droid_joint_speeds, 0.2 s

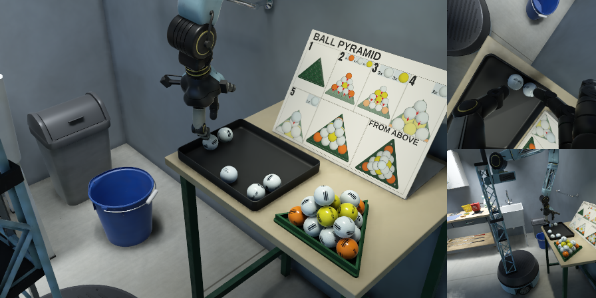R joints 29 80 0 119 -24 -32 -27, 484 -162 89, 27 10 -96, 90 32 29, 46, tips 0 -36 176, 30 119 162, 0 34 178, -30 125 157. Torso joints 918. Camera -353 -852 736, 66 51 -56, 59 -80 -3

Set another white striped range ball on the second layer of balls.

[0.00, 0.12, -0.01, -0.11, 0.00, -0.01, 0.00, 0.70, 0.000, 0.000, 0.000, 0.000, 0.000, 0.000, 0.000, 0.000, 0.000, 0.000, 0.000, 0.000, 0.000]
